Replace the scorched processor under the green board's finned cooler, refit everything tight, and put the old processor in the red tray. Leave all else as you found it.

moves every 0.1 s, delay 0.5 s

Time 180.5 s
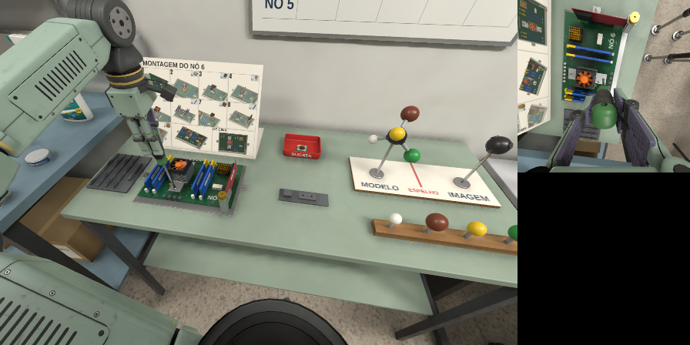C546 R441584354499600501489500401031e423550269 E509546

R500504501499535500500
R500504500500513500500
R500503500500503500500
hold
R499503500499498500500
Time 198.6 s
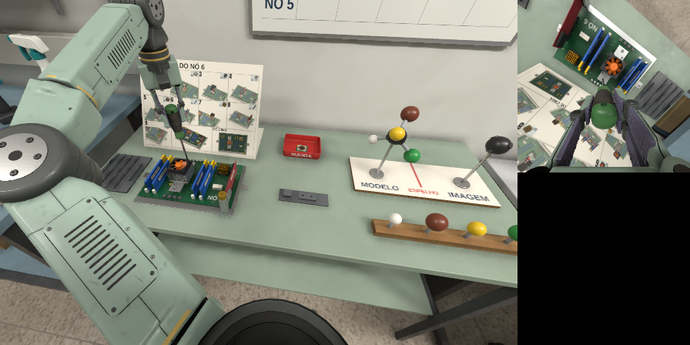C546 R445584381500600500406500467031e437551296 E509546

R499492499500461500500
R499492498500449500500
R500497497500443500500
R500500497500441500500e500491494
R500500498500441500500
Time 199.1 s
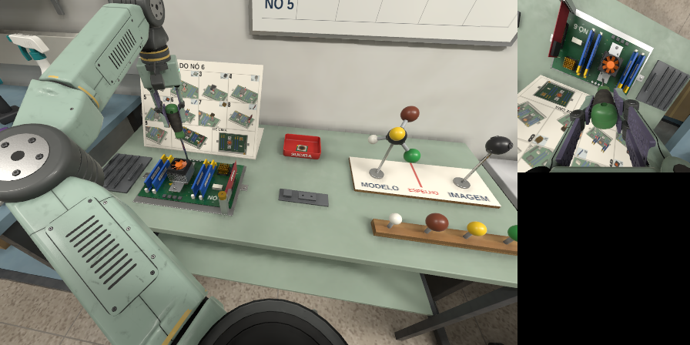C546 R446584382500600500403500477031e437551296 E509546

R501500498501440500500
R502500498501441500500
R502500498500440500500
R502500499500440500500
R503500500500440500500
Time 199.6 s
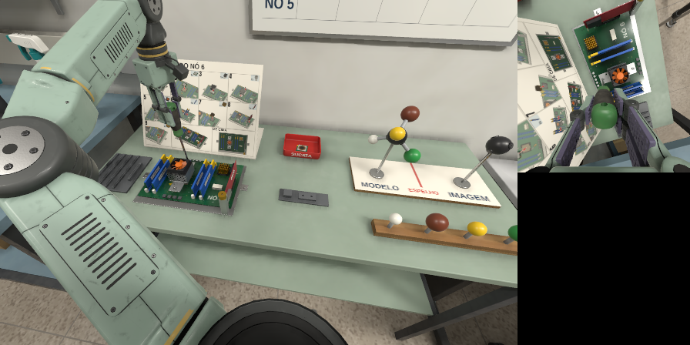C546 R445582380500600500461499408031e437547295 E509546

R503500500500441500500
R503500501500440500500
R502500501501440500500
R502500502501441500500e502496500
R501500502500440500500
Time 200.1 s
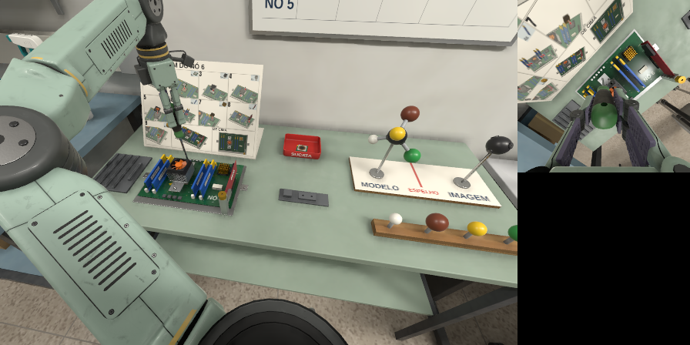C546 R446582380500600500566500425031e438543293 E509546

R501500502500440500500e504496502
R501499502500440501500e501502503
R500500502500440500500
R499501503500441500500
R498500503500440500500e501502503
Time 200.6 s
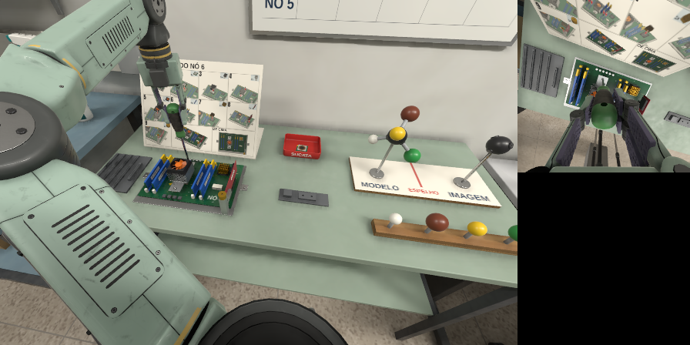C546 R447582380500600500596500526031e439539292 E509546

R499500502500444500500
R499505501500466500500
R500507500
R500506499500507500500
R501503499500519500500
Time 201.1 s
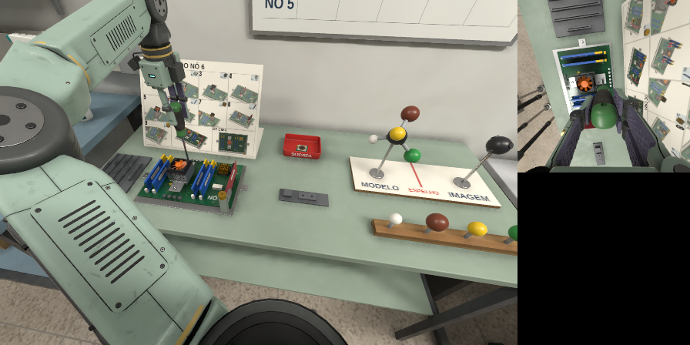C546 R448582381500600500518500598031e441538293 E509546

R501503499500536500500
R501503499500550499500
R500503498500556499500
R500503498500557499500
R500503498500558499500
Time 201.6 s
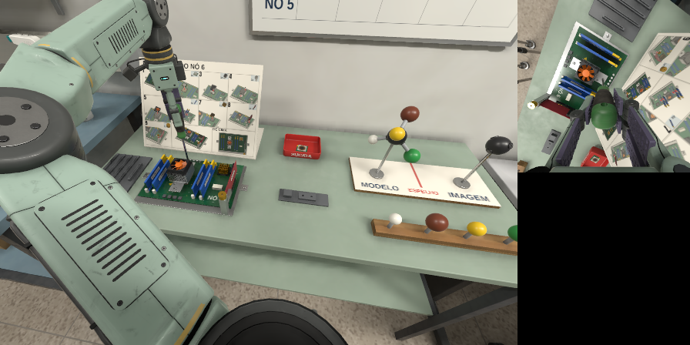C546 R447584382499600500470500595031e441539294 E509546

R499503498500557499500
R499503498500559499500
R499503498500559499500
R498503499500558499500
R498503499499558499500
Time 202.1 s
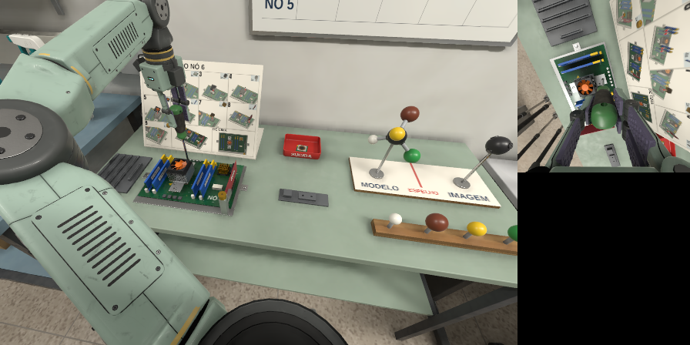C546 R448584381499600500554501584031e439543294 E509546

R498503500499559499500
R498503500500558499500
R497503500500558499500
R498503501499557499500
R498503502499557500500
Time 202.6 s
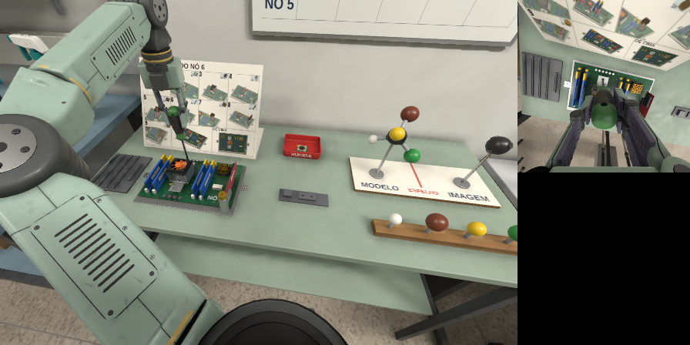C546 R447584380499600500600501495031e437547293 E509546

R499503502499559500500
R498503502500558499500
R499503502500559499500e500500500
R499503503499559500500e503494500
R500503503499558500500
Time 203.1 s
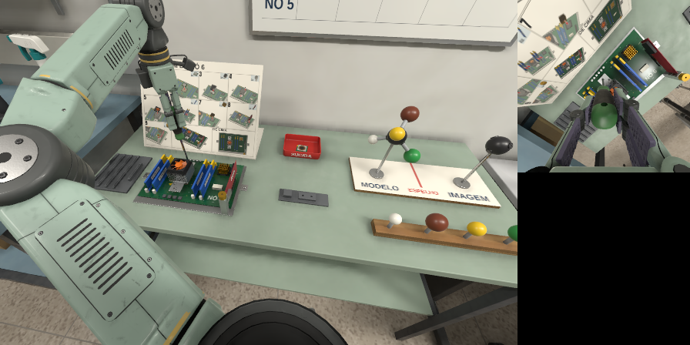C546 R446584380499600500545500411031e436550294 E509546

R501503503499558500500
R501503502500553500500
R500503501500534500500
R500503501500514500500
hold
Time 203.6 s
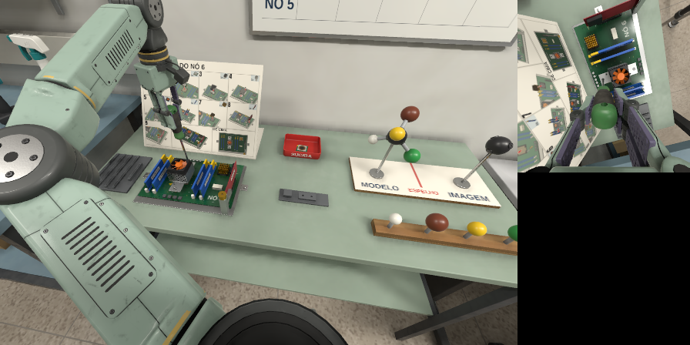C546 R445584381499600500443500418031e436550295 E509546

R500503500
R499502500500497500500
R499497499500481500500
R499492499500463500500
R499492498500450500500
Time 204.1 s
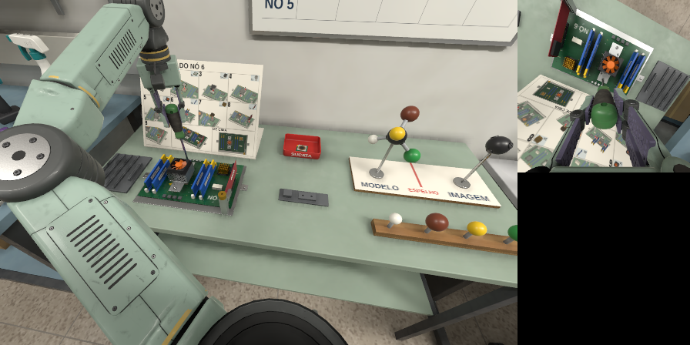C546 R445584382500600500403500477031e437551297 E509546

R500497497500443500500
R500501497500440500500
R500500497501440500500
R501499498501441500500
R502500498500440500500
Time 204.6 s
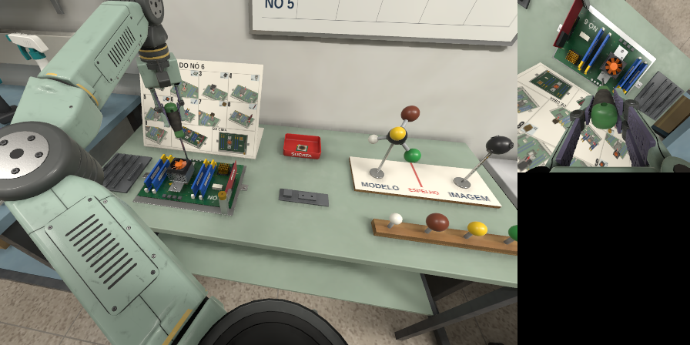C546 R445582381499600500413499451031e437550296 E509546

R503500499500440500500
R502500499500440500500
R502500499500440500500
R502500500500441500500
R503500501501441500500
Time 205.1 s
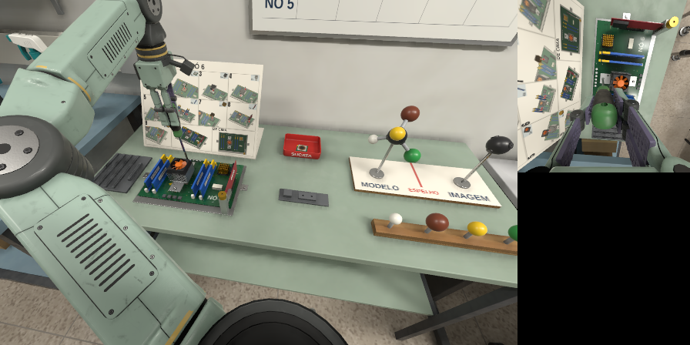C546 R445582380499600500504500400031e437547294 E509546

R503500501501440500500
R502500501500440500500
R502500502500439500500
R501500503500439500500e503498502
R501499503500439500500
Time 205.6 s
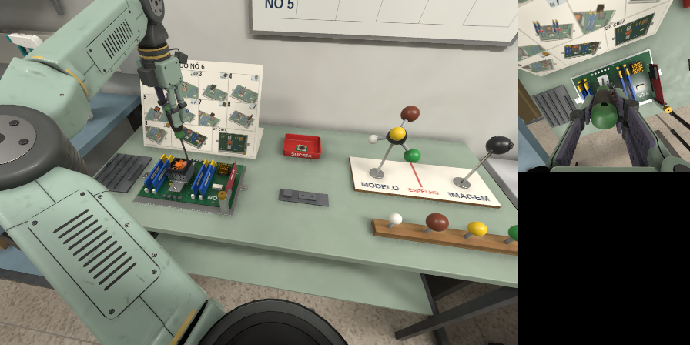C546 R447582380500600499592500460031e438543293 E509546

R499500503500440500500e502500503
R499500503500440501500e501502503
R499501502500439501500
R498501502500444500500
R499503501501464500500
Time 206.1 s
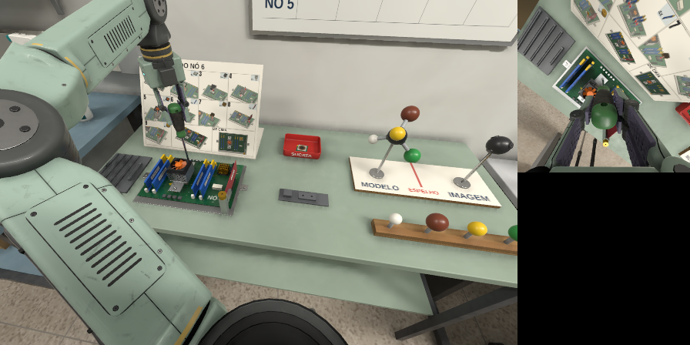C546 R448582381500600500576500565031e440539292 E509546

R500507500500489500500
R500506500500507500500
R500503500500519500500
R501503499500536500500
R501503498500550500500
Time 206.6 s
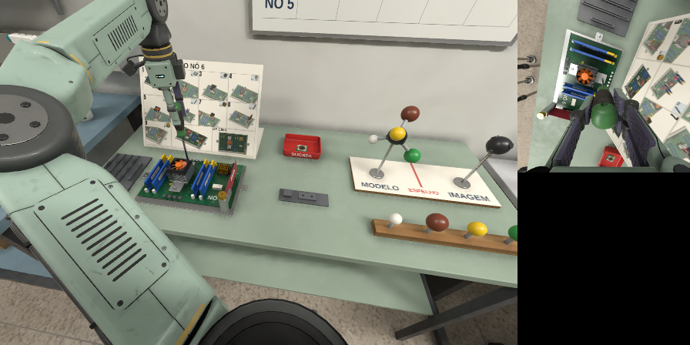C546 R447582382500600500476500597031e441538294 E509546

R501503498500556499500
R500503498500557499500
R499503498500557499500
R499503498500558499500
R499503498500559499500
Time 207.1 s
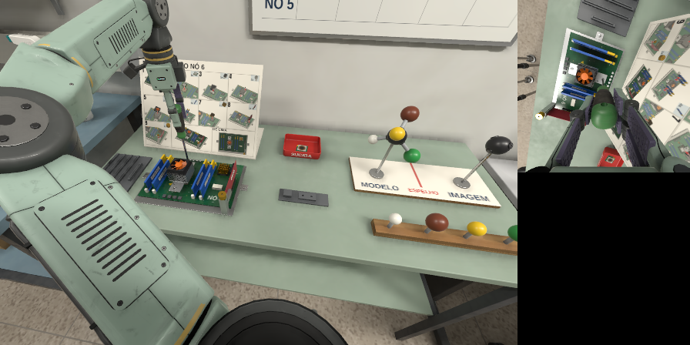C546 R448584382499600499494501600031e441539294 E509546

R499503498500559500500
R498503498500557499500e496505498
R497503499500558499500
R497503500499558499500
R498503500499558500500
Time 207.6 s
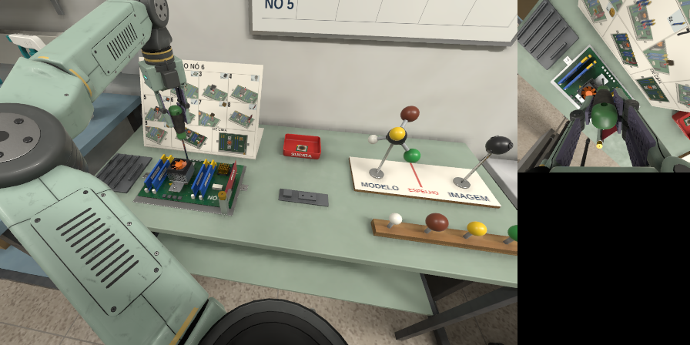C546 R448584380499600500583501556031e438544293 E509546

R498503500500558500500
R497503501500558499500
R497503502499558499500
R498503502499557500500
R499503502500558500500
